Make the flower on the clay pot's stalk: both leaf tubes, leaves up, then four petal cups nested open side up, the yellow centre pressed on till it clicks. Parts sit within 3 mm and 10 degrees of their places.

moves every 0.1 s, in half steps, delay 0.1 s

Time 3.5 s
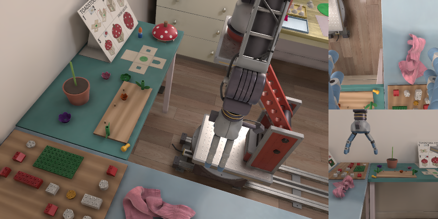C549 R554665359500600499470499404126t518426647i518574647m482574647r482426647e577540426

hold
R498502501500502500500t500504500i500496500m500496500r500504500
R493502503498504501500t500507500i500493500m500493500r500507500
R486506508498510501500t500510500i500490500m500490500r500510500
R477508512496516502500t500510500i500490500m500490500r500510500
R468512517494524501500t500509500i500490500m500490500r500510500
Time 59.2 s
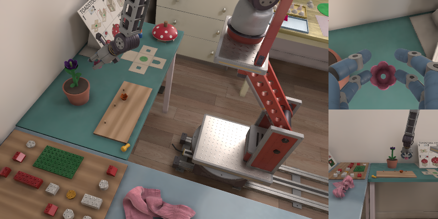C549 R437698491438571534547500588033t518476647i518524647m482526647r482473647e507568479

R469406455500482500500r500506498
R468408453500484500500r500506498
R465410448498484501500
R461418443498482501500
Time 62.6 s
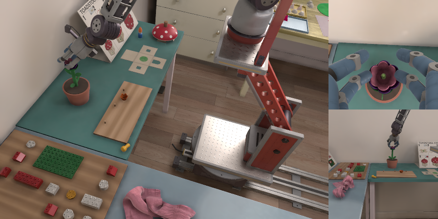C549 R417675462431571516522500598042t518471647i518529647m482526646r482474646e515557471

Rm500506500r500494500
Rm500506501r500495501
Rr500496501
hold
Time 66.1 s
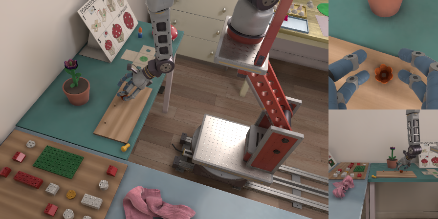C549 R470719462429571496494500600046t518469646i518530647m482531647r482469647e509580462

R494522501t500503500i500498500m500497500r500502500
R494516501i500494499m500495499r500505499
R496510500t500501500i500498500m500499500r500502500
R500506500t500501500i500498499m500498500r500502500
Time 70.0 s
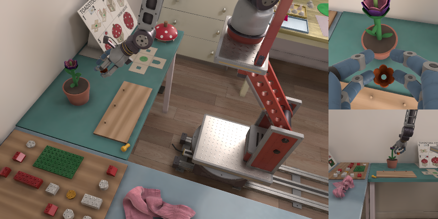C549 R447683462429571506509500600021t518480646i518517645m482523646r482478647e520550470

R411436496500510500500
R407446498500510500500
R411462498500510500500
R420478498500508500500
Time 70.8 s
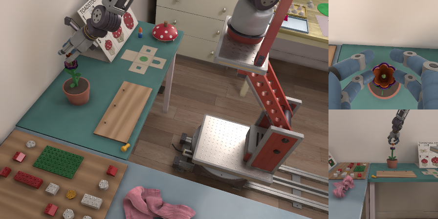C549 R417668461431571514521500598021t518480646i518517645m482523646r482478647e518552473

hold
R500500500500502500500
hold
hold
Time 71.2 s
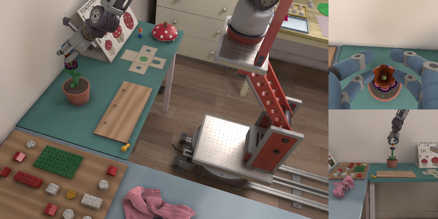C549 R417668462431571515521500598021t518480646i518517645m482523646r482478647e518552473

hold
R498506501
R499510503
R499514503
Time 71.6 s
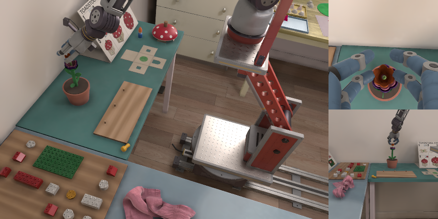C549 R417669461431571515521500598021t518480646i518517645m482523646r482478647e518553473

R500514500
R500518500
R500518500
R500518500
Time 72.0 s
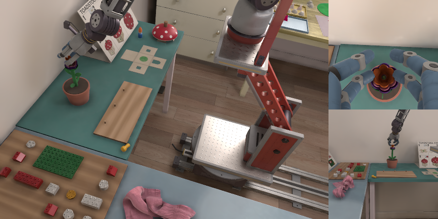C549 R417672462431571515521500598021t518480646i518517645m482523646r482478647e517555472

R500514500
R500510500
hold
hold
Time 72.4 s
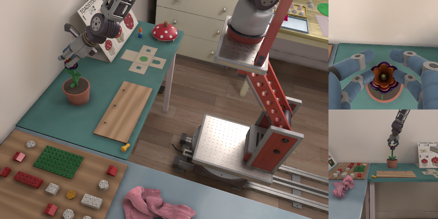C549 R416674462431571515521500598021t518480646i518517645m482523646r482478647e515557472

hold
Rm500496499
Rt500498500i500503500m500499499r500502499
Rt500494501i500508501m500503500r500496500
Rt500491501i500511501m500506500r500493500
Ri500510501m500506500r500493500
hold
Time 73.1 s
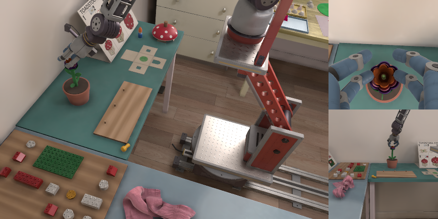C549 R416674462431571515521500598032t518475646i518523646m482525646r482475647e515557472

hold
hold
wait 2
R507494497500496500500
R516488493499494498500
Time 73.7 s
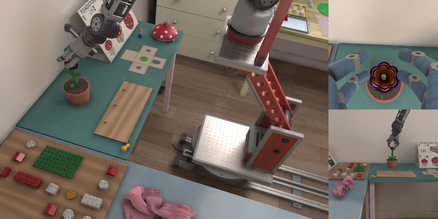C549 R416674462431571515521500598042t518471647i518529646m482529646r482471647e515557472

R533482481499486494500
R547484468498480490500t500502500i500499500m500499500r500502500
R561496451499474487500t500501500
R570510436500470485500t500503499i500496499m500496499r500505499
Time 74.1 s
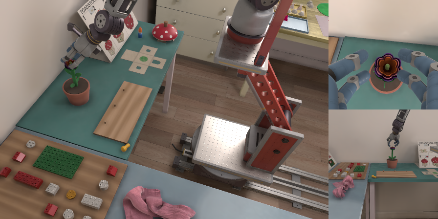C549 R422672458433573509513500599042t518471647i518529646m482529646r482471647e519551472

R572524426499466483500t500501500i500499500m500499500r500501500
R569532423498464481500r500501500
R564540423498464481500t500503500i500497500m500497500r500503500
R561544422500464480500t500501500i500499500m500500501r500501500
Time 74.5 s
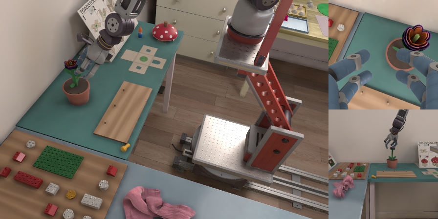C549 R436676444441580494491501600038t518473646i518528646m482527646r482473646e523548468

R560546423501466482500t500502500i500497500m500498500r500503500
R557548422503466481500t500499500i500500501r500499500
R551544429502468484500m500499500
R544542436502472486500
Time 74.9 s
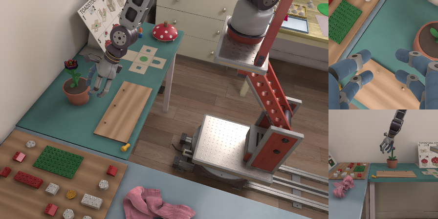C549 R449685428454587482467502595034t518475646i518525646m482526646r482476646e523552462

R543540439503474488500
R547548433507472486500
R550554425509468485500
R551560422511466486500
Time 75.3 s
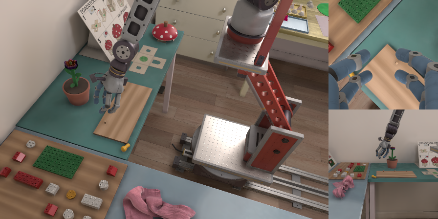C549 R459694415466591476450504586036t518474646i518526647m482526646r482474646e523557455

R549560423512466488500
R550564425512466488500
R547566433513468490500
R536564444512474492500
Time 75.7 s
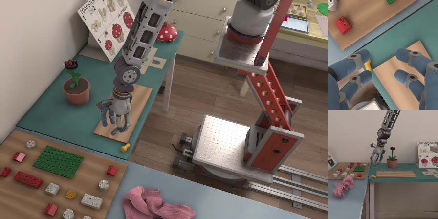C549 R469707399480596478431502573036t518474646i518526647m482526646r482474646e524569444

R526554460509480496500
R514540476505486498500
R506526489504492498500
hold
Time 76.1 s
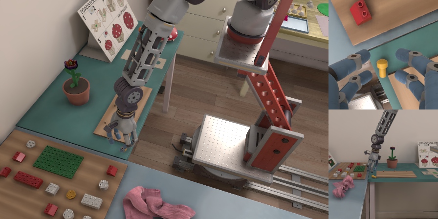C549 R475718391487598483421500561036t518474646i518526647m482526646r482474646e525580437

R501504497
hold
hold
R500508500
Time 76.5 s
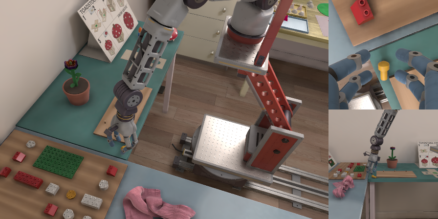C549 R475719390488598484420500561036t518474646i518526647m482526646r482474646e524582436

R497518499
R497528497
R497530497
R498530496
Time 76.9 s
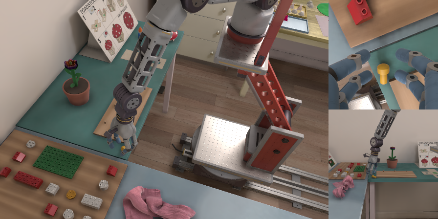C549 R475723390488598484420500561036t518474646i518526647m482526646r482474646e524584435

R499526498t500501500i500497499m500499500r500501500
R499518498m500498500r500502500
R500514500t500504499i500493498m500494499r500506499
Rt500502500i500499500m500498500r500502500
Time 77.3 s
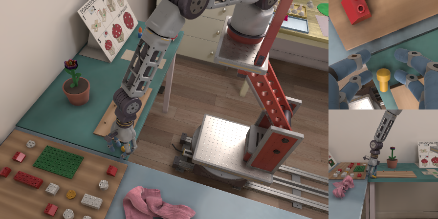C549 R474728389488598484420500561033t518475646i518524646m482525646r482475646e523589435

R500502500t500502499i500497499m500497499r500503499
Rt500503499i500496499m500496499r500504499
Rt500502501i500499501m500498501r500502501
Rt500502501i500498501m500497501r500503501
Rt500502501i500498501m500497501r500503501
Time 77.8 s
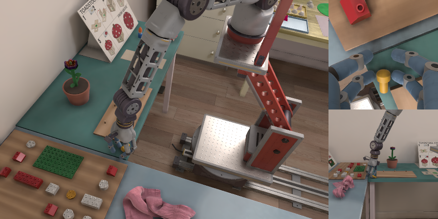C549 R474728389488598483420500561025t518479645i518519645m482520646r482480646e523590435

Rt500504500i500496500m500496500r500505500
Rt500505500i500496500
Rt500501499i500498499m500497499r500503499
Rt500502499i500496499m500494498r500506498
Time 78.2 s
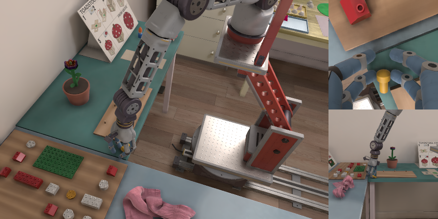C549 R474728389488598483420500561018t518482646i518517646m482518647r482482647e523590435

hold
R500494500i500497499m500494498
R500484500i500499499r500505498
R500474500
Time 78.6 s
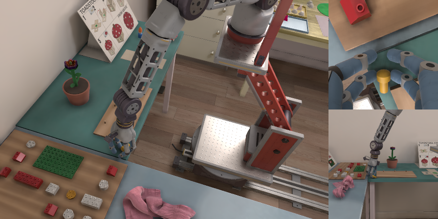C549 R475728389488598483420500561013t518484646i518513645m482517647r482483647e523590435

R499470498
R500476500
R500486500
hold
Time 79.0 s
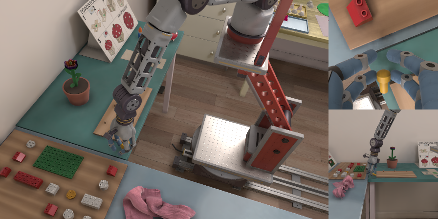C549 R474723389487598483420500561013t518484645i518513645m482517647r482483646e524585435

hold
R500490500499502503500
R499478503497504508500
R494454511491506515500
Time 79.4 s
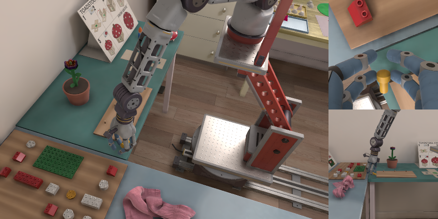C549 R474721389486598483421500561013t518484645i518513645m482517647r482483646e524584435

R487438521487508519500
R478422534483512525500
R471416544482514528500
R466414552481516531500
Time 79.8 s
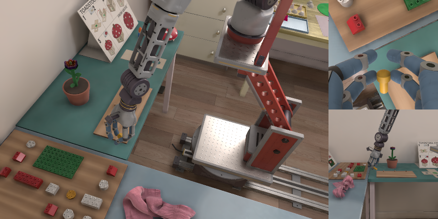C549 R471708394471592475426494567013t518484645i518513645m482517647r482483646e526572439

R462418557481516531500
R459426560480516533500
R455428562480516533500
R454434564482514532500
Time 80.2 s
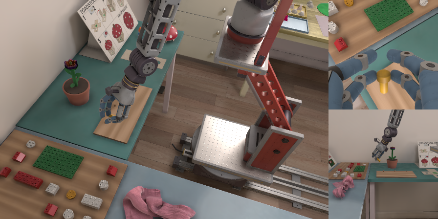C549 R463692405449580468435489576013t518484645i518513645m482517647r482483646e527558448

R453436565481514531500
R450442569479516531500
R450444569480516533500
R449448571480516533500
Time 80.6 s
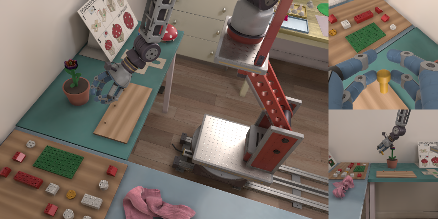C549 R453678418430562464446488583013t518484645i518513645m482517647r482483646e526552457

R447452572482516532500
R444458576481516531500
R444462576479514531500
R442468576480514533500
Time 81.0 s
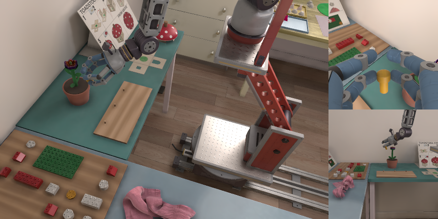C549 R442668433415540465458489590013t518484645i518513645m482517647r482483646e521553465

R442474576480516533500
R440482577480516533500
R443490578479516531500
R447498572482514528500
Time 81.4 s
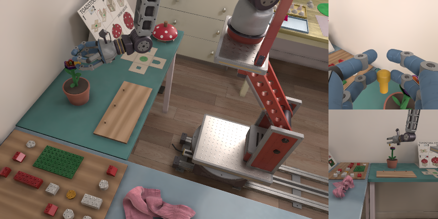C549 R430663449406515471469494595013t518484645i518513645m482517647r482483646e513560473

R455504560485512524500
R467510543488508518500
R479512527494506511500
R492506512
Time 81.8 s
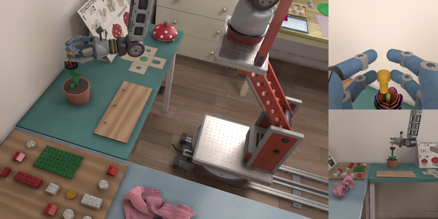C549 R421663460403499477477499597013t518484645i518513645m482517647r482483646e506572480

R497500503499502503500
R500500500
hold
hold
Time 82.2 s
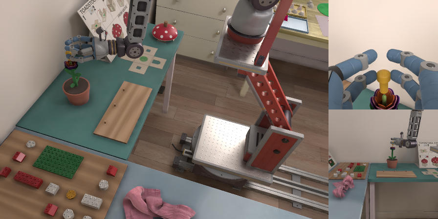C549 R421663461403497478478500598013t518484645i518513645m482517647r482483646e505574480

R500500500
R500502500
R500508500
R498512501
R498514501
R500514500
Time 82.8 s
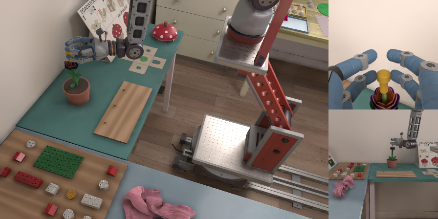C549 R421665461403497478478500598013t518484645i518513645m482517647r482483646e504576480

R500514500
R500516500
R500518500
R502520499
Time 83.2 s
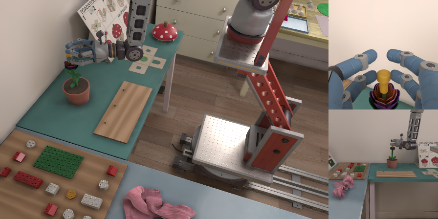C549 R420668461403497478478500598013t518484645i518513645m482517647r482483646e503578480

R500516500
R500512500
hold
hold
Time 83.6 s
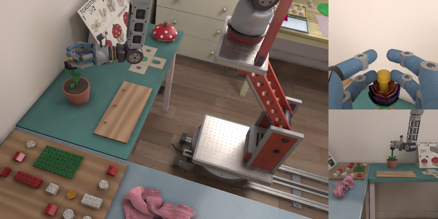C549 R420671461403497478478500598013t518484645i518513645m482517647r482483646e502582480

hold
Rt500499500m500495498
Rt500487504i500514505m500509503r500491503
Rt500461506i500540507m500534505r500465505
Rt500450503i500551504m500547503r500456503
